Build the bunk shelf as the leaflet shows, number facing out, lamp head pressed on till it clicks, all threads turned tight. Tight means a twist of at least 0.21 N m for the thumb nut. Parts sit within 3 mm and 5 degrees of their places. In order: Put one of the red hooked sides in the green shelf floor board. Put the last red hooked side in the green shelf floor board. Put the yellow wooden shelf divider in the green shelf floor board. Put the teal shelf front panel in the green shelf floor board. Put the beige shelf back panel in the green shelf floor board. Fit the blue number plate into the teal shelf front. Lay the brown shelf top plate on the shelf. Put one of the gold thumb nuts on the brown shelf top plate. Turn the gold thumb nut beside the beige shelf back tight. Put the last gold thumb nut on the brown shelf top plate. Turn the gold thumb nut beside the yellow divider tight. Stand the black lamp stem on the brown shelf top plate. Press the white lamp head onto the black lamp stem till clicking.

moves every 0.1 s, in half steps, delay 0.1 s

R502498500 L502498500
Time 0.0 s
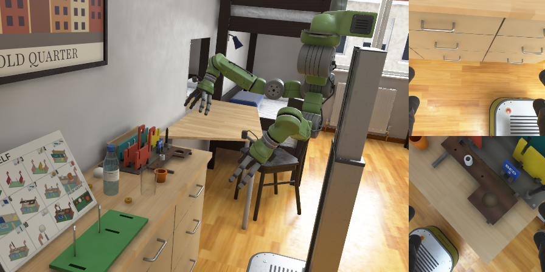C519 R499610679465590473448505585126t518426647i518574647m482574647r482426647e593576678 L543627534451585520528493596126t518574647i518426647m482426647r482574647e611593586

R505498518500504500500
R508498546500510500500
R513500573500516500500 L502500500
R518498591500520500500
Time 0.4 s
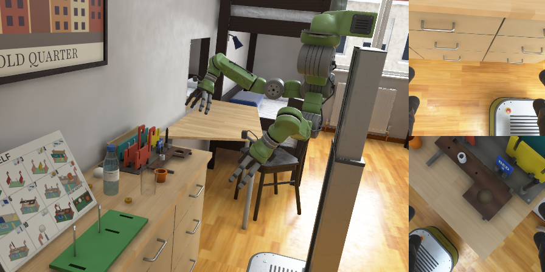C519 R500610688463590476453505588126t518426647i518574647m482574647r482426647e593576681 L543627534451585520528493596126t518574647i518426647m482426647r482574647e611593586

R523500601500522500500
R529500605500524500500
R535500606502524500500
R539498606502524500500
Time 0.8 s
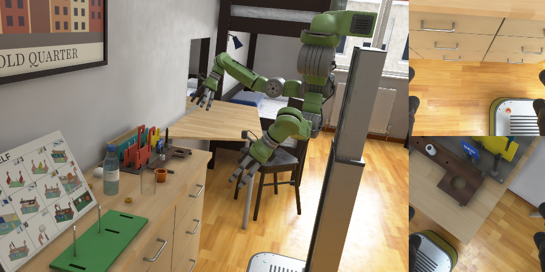C519 R504610707460590481467505594126t518426647i518574647m482574647r482426647e595576686 L543627534451585520528493596126t518574647i518426647m482426647r482574647e611593586

R543498602502526500500
R546498600500526500500e519504529
R552498598500524500500e519506529
R556498597502524500500e521502527
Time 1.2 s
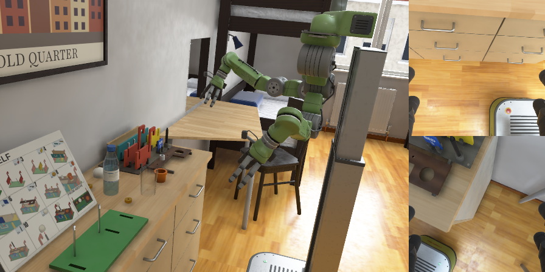C519 R515610732457589489487506599126t518426647i518574647m482574647r482426647e600576693 L543627534451585520528493596126t518574647i518426647m482426647r482574647e611593586

R562498593502524500500e521500521
R564500589502524500500e523500521
R568498587502524500500e523502521
R572498583500526500500e523500521
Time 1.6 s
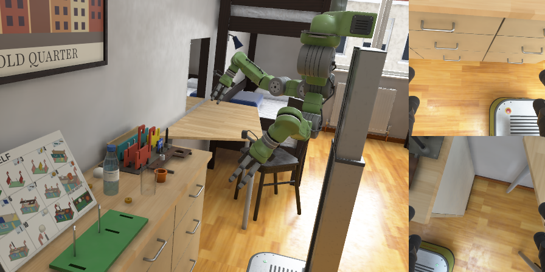C519 R528610752455589498504505600126t518426647i518574647m482574647r482426647e605576698 L543627534451585520528493596126t518574647i518426647m482426647r482574647e611593586

R577498580500526498500e525500519
R581500576500524498500e525500517
R583500572502524500500e527502515
R587498570502524500500e527502515
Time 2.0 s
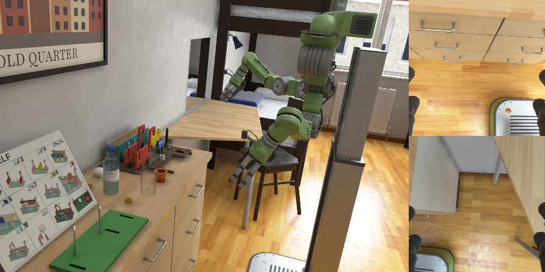C519 R545610769456589505523505597126t518426647i518574647m482574647r482426647e611576703 L543627534451585520528493596126t518574647i518426647m482426647r482574647e611593586

R589498566502524498500e527500515
R591498562500524498500e529500513
R596498556500526500500e530500511
R600498553500526500500e532502507
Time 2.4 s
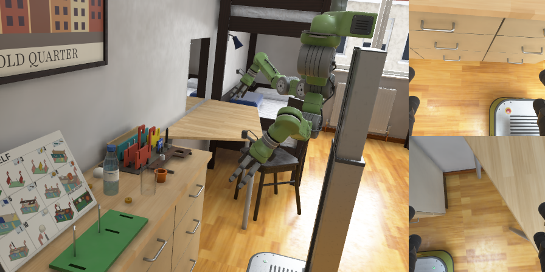C519 R565610783457590513540505592126t518426647i518574647m482574647r482426647e617576706 L543627534451585520528493596126t518574647i518426647m482426647r482574647e611593586

R600498547502524500500e532502507
R602498543502524498500e532502507
R604498539500524498500e532500505
R607498535500524500500e532500505
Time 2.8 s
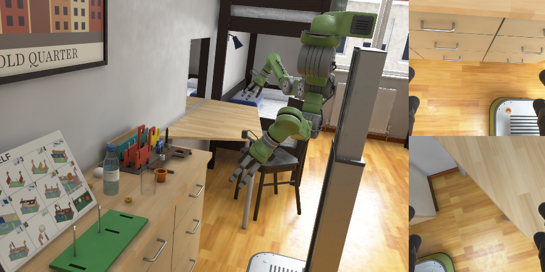C519 R587610794461590521556505583126t518426647i518574647m482574647r482426647e625576708 L543627534451585520528493596126t518574647i518426647m482426647r482574647e611593586

R607500529500524500500e532502501
R607500523500524498500e532502499
R607498519500524498500e532500497
R609498515500526498500e532500497
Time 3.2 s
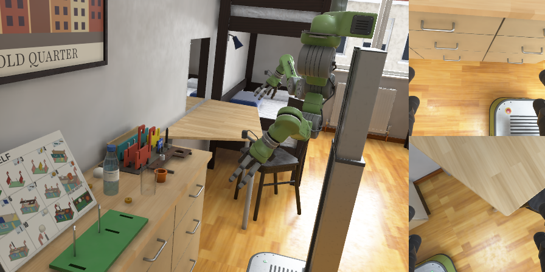C519 R607610799464590526568505573126t518426647i518574647m482574647r482426647e630576709 L543627534451585520528493596126t518574647i518426647m482426647r482574647e611593586

R612498509500526498500e532502495
R612498505500524500500e532502493
R606498501500522500500e532500493
R598500496500522498500e528500491
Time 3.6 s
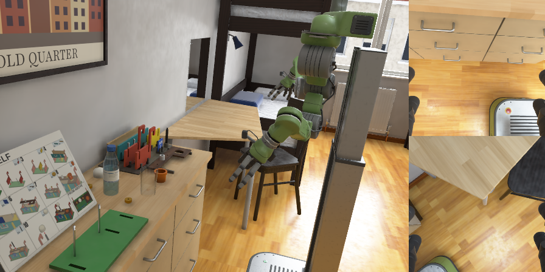C519 R633610801470589533581506558126t518426647i518574647m482574647r482426647e639576708 L543627534451585520528493596126t518574647i518426647m482426647r482574647e611593586

R584500492500520498500e524502491
R570498491500516498500e520502493
R548498492500510498500e514502495
Re506500496
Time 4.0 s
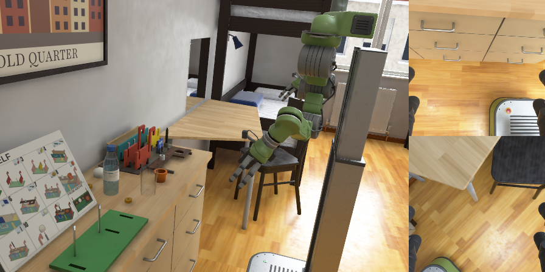C519 R648610800474590536587505549126t518426647i518574647m482574647r482426647e643576707 L544627534451585520528493596126t518574647i518426647m482426647r482574647e611593586

R502498498
hold
hold
hold
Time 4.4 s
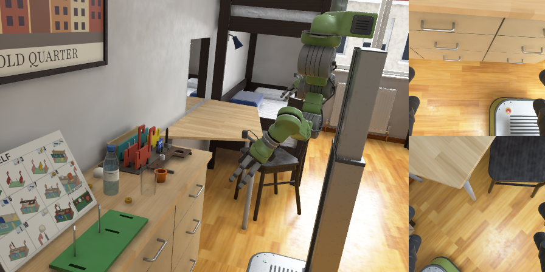C519 R649610800475590536588505548126t518426647i518574647m482574647r482426647e643576707 L543627534451585520528493596126t518574647i518426647m482426647r482574647e611593586

hold
R500496496
hold
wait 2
B503502500
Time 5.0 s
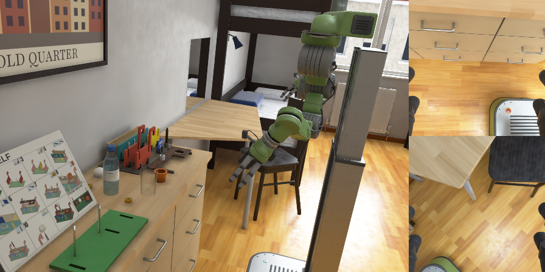C519 R649610800475590536588505548126t518426647i518574647m482574647r482426647e643576707 L543627534451585520528493596126t518574647i518426647m482426647r482574647e611593586

B510507500
B521515500
B531523500
B540529500
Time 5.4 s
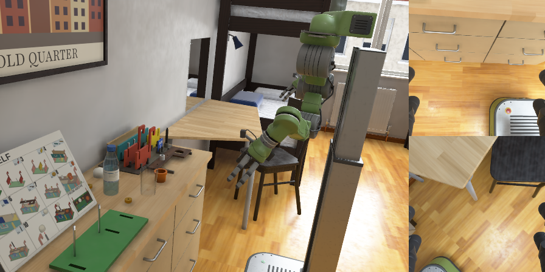C519 R644610798474590536587506548126t518426647i518574647m482574647r482426647e634576703 L538626532451585520528493596126t518574647i518426647m482426647r482574647e602593582

B547533500
B551536500
B553538500
B552538500
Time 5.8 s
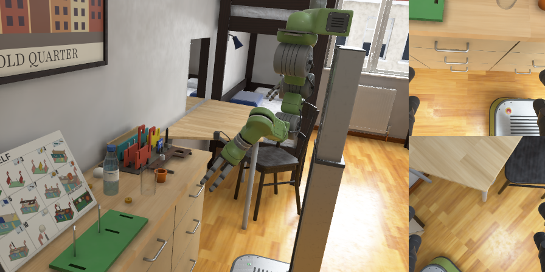C519 R622610790475590536587505548126t518426647i518574647m482574647r482426647e616576697 L516627524451585520528493596126t518574647i518426647m482426647r482574647e584593576

B550536500
B545532500
B538527500
B530522500
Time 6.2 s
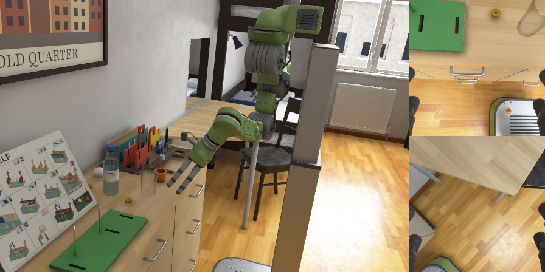C519 R597610782475590536588505548126t518426647i518574647m482574647r482426647e592576689 L491627516451585520528493596126t518574647i518426647m482426647r482574647e559593567

B521515500
B510507500
hold
R510504502500500502500
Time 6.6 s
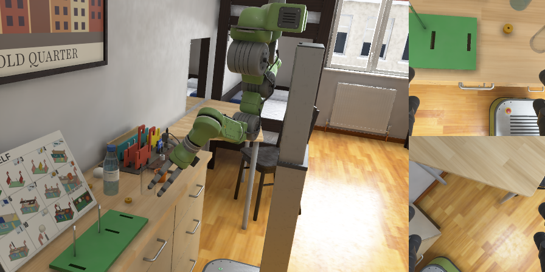C519 R585609777476590537588504548126t518426647i518574647m482574647r482426647e580576685 L479628511452585521528492596126t518574647i518426647m482426647r482574647e548593564

R506502502
hold
hold
hold
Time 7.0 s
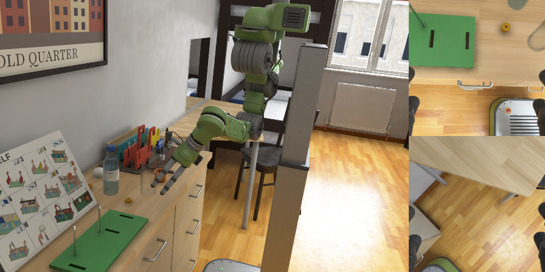C519 R587610778475590536588505548126t518426647i518574647m482574647r482426647e581576685 L482627512451585520528493596126t518574647i518426647m482426647r482574647e548593563

hold
hold
hold
hold
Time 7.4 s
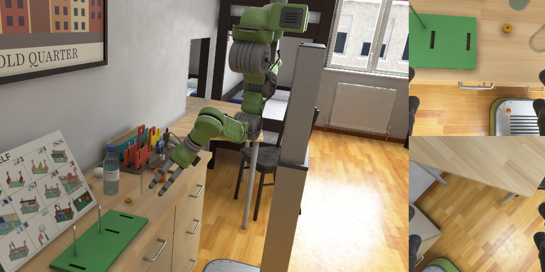C519 R586610778475590536588505548126t518426647i518574647m482574647r482426647e581576685 L481627512451585520528493596126t518574647i518426647m482426647r482574647e548593563

hold
hold
L485504515500508498500t500499500i500501500m500501500r500499500
L470506537498518496500t500493500i500507500m500507500r500493500
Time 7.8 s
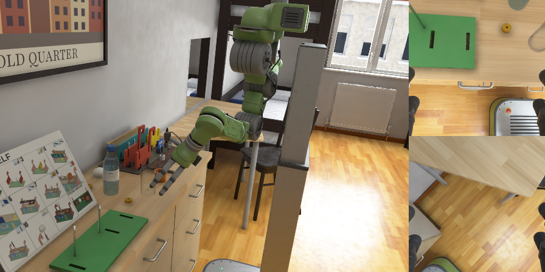C519 R587610778475590536588505548126t518426647i518574647m482574647r482426647e581576685 L481627512451585520528493596126t518574647i518426647m482426647r482574647e548593564

L457506556496526496500t500488500i500512500m500512500r500488500
L449508570496532496500t500489500i500511500m500511500r500489500
L444510578496534494500t500491500i500511500m500511500r500489500
L442510579496536494500t500494500i500511500m500511500r500489500
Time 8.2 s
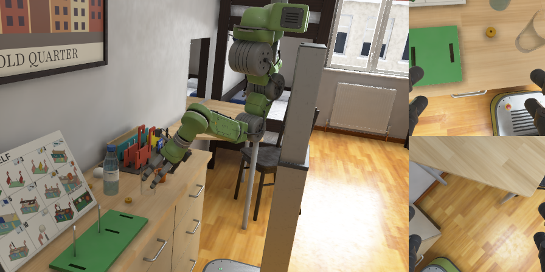C519 R586610778475590536588505548126t518426647i518574647m482574647r482426647e581576685 L473628524458587526544494590109t518563647i518437647m482437647r482563647e550594561

L500500498500500500500t500495500i500511500m500511500r500489500
Lt500495500i500511500m500511500r500489500
Lt500493500i500511500m500511500r500489500
Lt500492500i500511500m500511500r500489500
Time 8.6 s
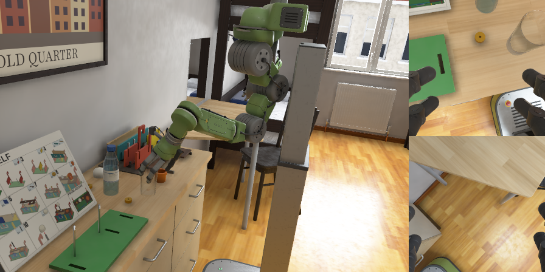C519 R586610778475590536588505548126t518426647i518574647m482574647r482426647e581576685 L470629528462588528549494587089t518555647i518450647m482450647r482550647e550593559

Lt500492500i500512500m500512500r500489500
Lt500492500i500512500m500512500r500488500
Lt500491500i500512500m500512500r500488500
Lt500491500i500512500m500512500r500488500
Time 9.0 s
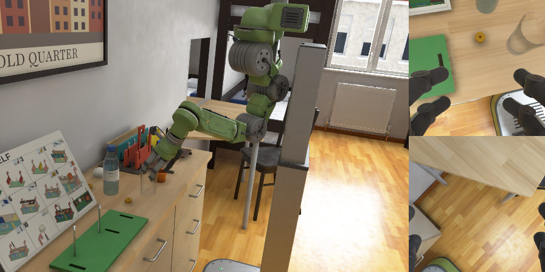C519 R586610778475590536588505548126t518426647i518574647m482574647r482426647e581576685 L470629528461588528549494587062t518544647i518466647m482466647r482535647e550593559

Lt500489500i500513500m500513500r500487500
Lt500488500i500511500m500511500r500489500
Lt500487500i500506500m500506500r500494500
Lt500487500i500504500m500504500r500496500
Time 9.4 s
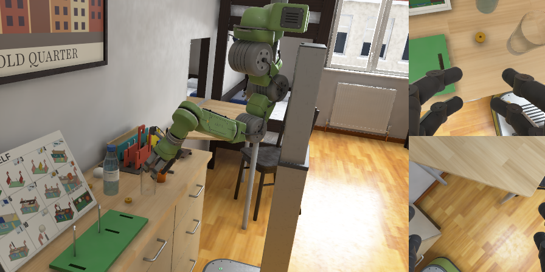C519 R586610778475590536588505548126t518426647i518574647m482574647r482426647e581576685 L470629528461588528549494587034t518530647i518480647m482480647r482521647e550593559

Lt500495499i500508498m500508498r500492498
Lt500485494i500524490m500524490r500476490
L492498494502500498500t500498499i500501499m500501499r500499499
L472490489502500494500t500499501i500492502m500492502r500507502
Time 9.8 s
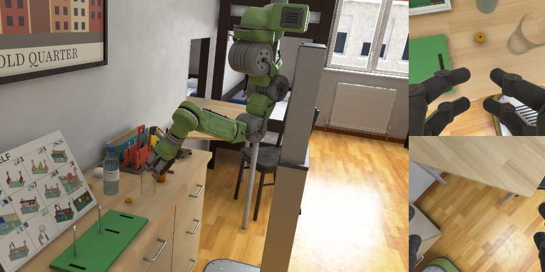C519 R586610778475590536588505548126t518426647i518574647m482574647r482426647e581576685 L470629528461588528549494587005t518515644i518494642m482494643r482507643e549593558

L449480486502502490500t500504503r500511504
L422472489505506486500m500494502
L416472506503512486500i500498501
L430480543498524490500
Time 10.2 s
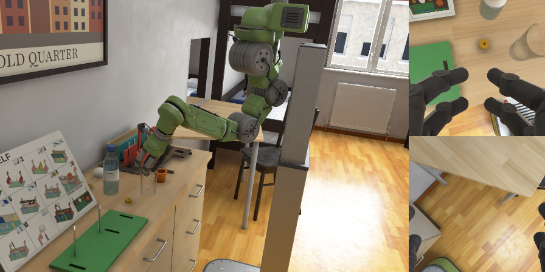C519 R587610778475590536588505548126t518426647i518574647m482574647r482426647e581576685 L460625526468590531550489586019t518518647i518483646m482483646r482517646e539591550

L455492576496532496500e464492492
L476500595496536500500e486504507
Re500500500 L488502600496536502500e493510514
L492506600496536504500
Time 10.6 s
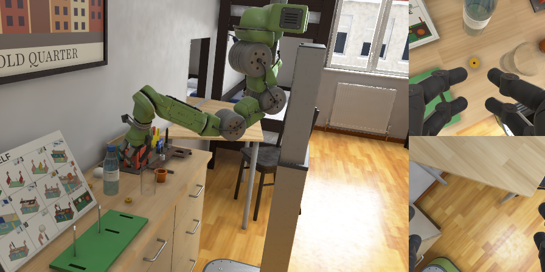C519 R586610778475590536588505548126t518426647i518574647m482574647r482426647e581576685 L448623543481592534569488571020t518518647i518482647m482482647r482518647e529589547

L490508598496536504500
L488508598496538504500
L488510598496536504500
L490512596496536502500
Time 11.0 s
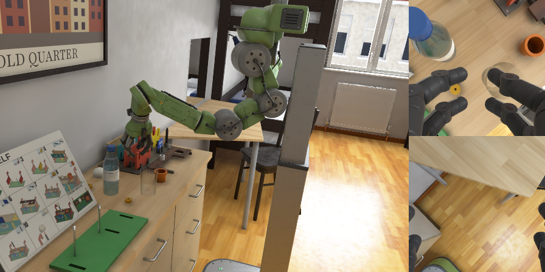C519 R586610778475590536588505548126t518426647i518574647m482574647r482426647e581576685 L446625565488593534586492550020t518518647i518482647m482482647r482518647e526590551

L492514596496536502500
L492514596496534504500
L492516594496534504500
L492518590496534504500
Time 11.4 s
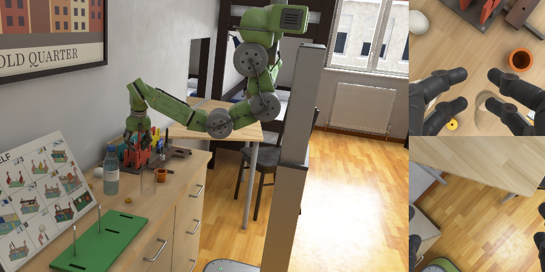C519 R586610778475590536588505548126t518426647i518574647m482574647r482426647e581576685 L444628586496595532596495527020t518518647i518482647m482482647r482518647e519590555

L492518588494532504500
L492520586494532504500
L494520584496530504500
L494522582496530504500
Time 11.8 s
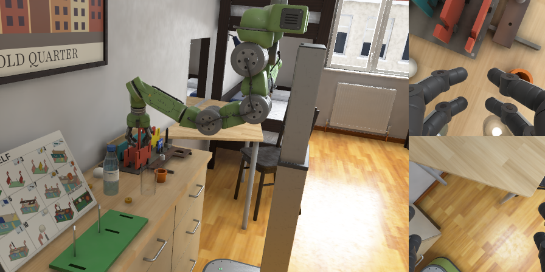C519 R586610778475590536588505548126t518426647i518574647m482574647r482426647e581576685 L442633605501596527600498502020t518518647i518482647m482482647r482518647e512589563

L494524580494530504500
L494524580494530504500
L497520574496526502500
L497516558498520502500
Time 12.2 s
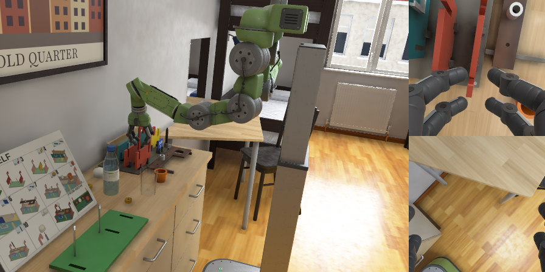C519 R586610778475590536588505548126t518426647i518574647m482574647r482426647e581576685 L441638623505597522598499480020t518518647i518482647m482482647r482518647e504587573

L498510536498512502500
L499504514500506502500
hold
hold
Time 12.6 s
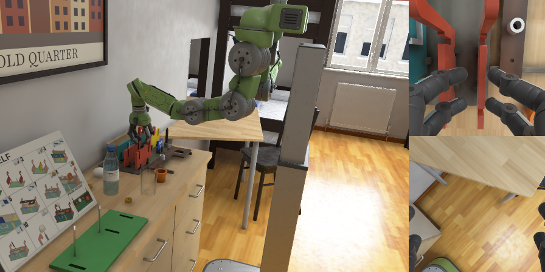C519 R586610778475590536588505548126t518426647i518574647m482574647r482426647e581576685 L441640630506598520596499472020t518518647i518482647m482482647r482518647e502586576

hold
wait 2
L502498498
L502498496
hold
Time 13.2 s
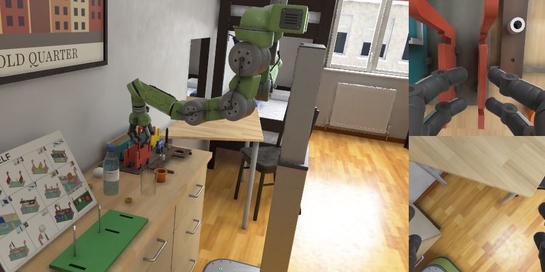C519 R586610778475590536588505548126t518426647i518574647m482574647r482426647e581576685 L441640630506598520596500472020t518518647i518482647m482482647r482518647e502587576

hold
hold
L504510492
L509522486
L509534486
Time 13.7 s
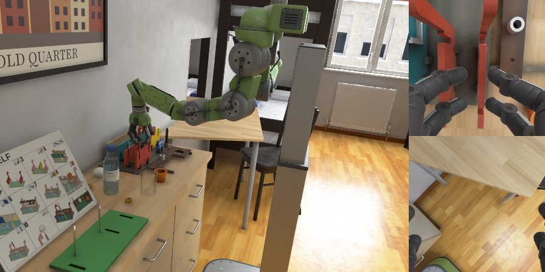C519 R586610778475590536588505548126t518426647i518574647m482574647r482426647e581576685 L441642629506598520596500473020t518518647i518482647m482482647r482518647e503588575

L504536490
L502534494500500502500
L502528496
L502516498
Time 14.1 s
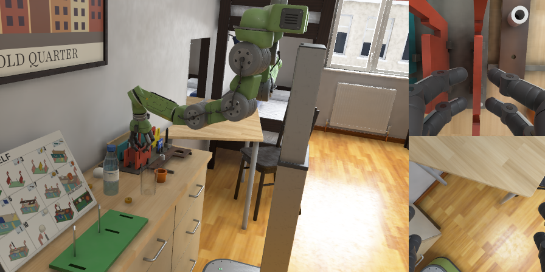C519 R586610778475590536588505548126t518426647i518574647m482574647r482426647e581576685 L442649627506598520596500472020t518518647i518482647m482482647r482518647e504591574

hold
L500498498
hold
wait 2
Lt500495500i500505500m500505500r500495500
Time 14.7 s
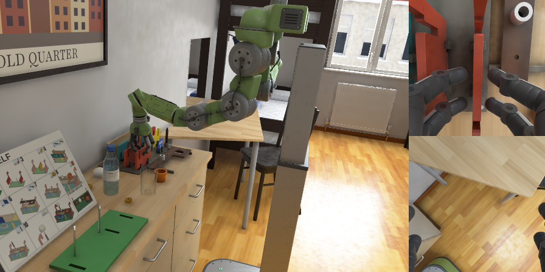C519 R586610778475590536588505548126t518426647i518574647m482574647r482426647e581576685 L442651627505598520596500472020t518518647i518482647m482482647r482518647e504591574

hold
Lt500495500i500505500m500505500r500495500
Lt500495500i500505500m500505500r500495500
Lt500495500i500505500m500505500r500495500
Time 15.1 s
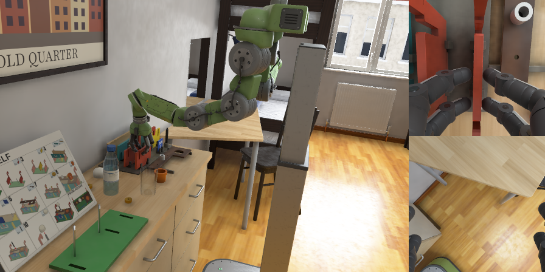C519 R586610778475590536588505548126t518426647i518574647m482574647r482426647e581576685 L442651627505598520596500472010t518513647i518487647m482487647r482513647e504591574

Lt500495500i500506500m500505500r500495500
Lt500492497i500512495m500511495r500489495
Lt500477486i500534478m500533479r500467479
Lt500465473i500548458m500548459r500453459
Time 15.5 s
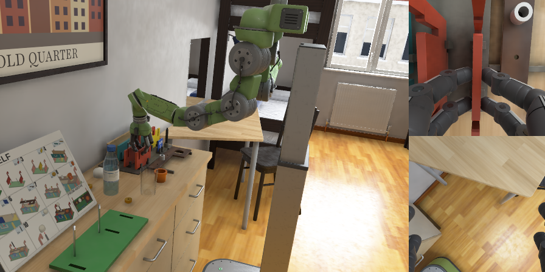C519 R586610778475590536588505548126t518426647i518574647m482574647r482426647e581576685 L442651627505598520596500472004t518510647i518490647m482490647r482510647e504591574

Lt500462469i500550452m500550453r500450453
Lt500463471i500550453m500549454r500451454
Lt500464472r500452456
Lm500549455
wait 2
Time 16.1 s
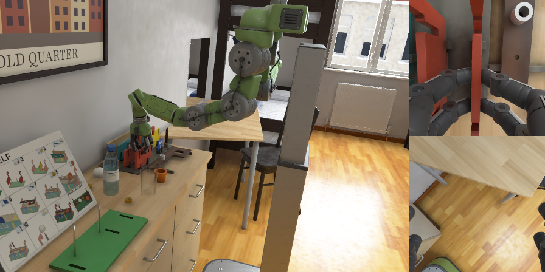C519 R586610778475590536588505548126t518426647i518574647m482574647r482426647e581576685 L442651627505598520596500472001t518508645i518490646m482491646r482508645e504591574

L502474498
L502448496
L505424488500498500500
L505412472500494498500
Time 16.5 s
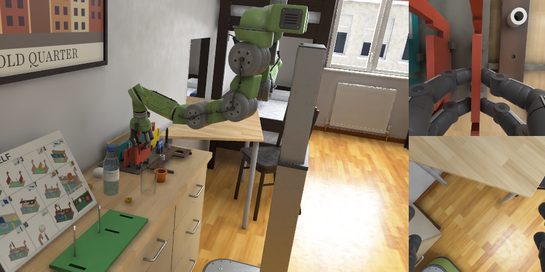C519 R586610778475590536588505548126t518426647i518574647m482574647r482426647e581576685 L442641627505598520596501473001t518508645i518490646m482491646r482508645e505588574

L508416446500486498500
L512434418500478500500
L517458399500474500500
L517474391500474498500
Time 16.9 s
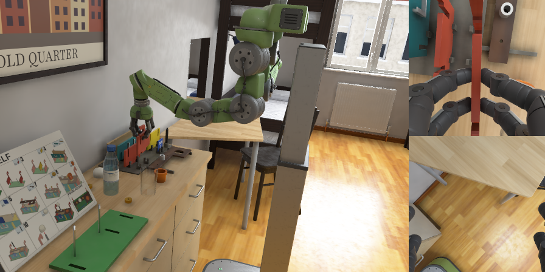C519 R586610778475590536588505548126t518426647i518574647m482574647r482426647e581576685 L444628615502598521599501484001t518508645i518490646m482491646r482508645e508585569

L517484389500472498500
L515488387498472498500
L513488386498472498500
L511488386500472500500
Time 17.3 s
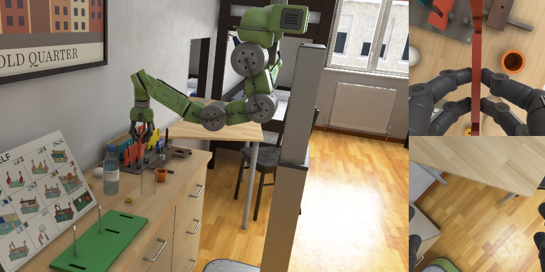C519 R586610778475590536588505548126t518426647i518574647m482574647r482426647e581576685 L447624588498598521600501507001t518508645i518490646m482491646r482508645e520584557

L509488386500474500500
L507488384498474498500
L505488386498472498500
L503488384498472500500
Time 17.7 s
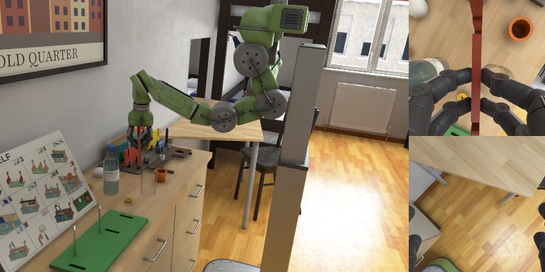C519 R586610778475590536588505548126t518426647i518574647m482574647r482426647e581576685 L448621565494598520596500526001t518508645i518490646m482491646r482508645e525583552

L499488386500472500500
L497486386500472500500
L497486386498474500500
L495486386498474500500
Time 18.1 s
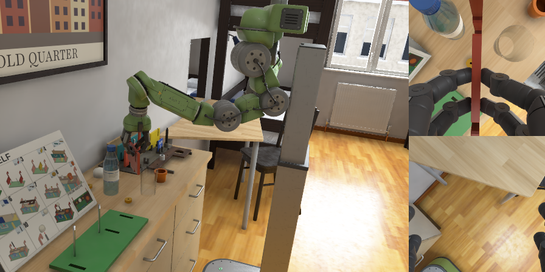C519 R586610778475590536588505548126t518426647i518574647m482574647r482426647e581576685 L448618541490598519589500545001t518508645i518490646m482491646r482508645e525580547

L493488386498472500500
L491488387498472502500
L489488389500472502500
L489486387500472500500
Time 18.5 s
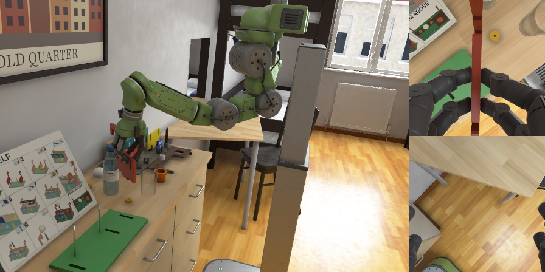C519 R586610778475590536588505548126t518426647i518574647m482574647r482426647e581576685 L446616518486598517579501562001t518508645i518490646m482491646r482508645e520577540

L487486387498474500500
L483486387498474502500
L481488389498472502500t500464473i500550452r500452457
L479486389498472502500
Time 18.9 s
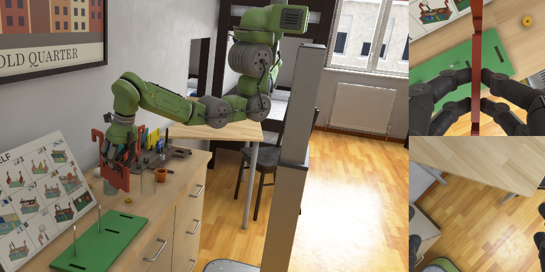C519 R586610778475590536588505548126t518426647i518574647m482574647r482426647e581576685 L442613497483598514567500574001t518508645i518490646m482491646r482508645e514574533

L477486391498472500500
L475488391498472500500
L473496391498472502500
L473508393498472502500
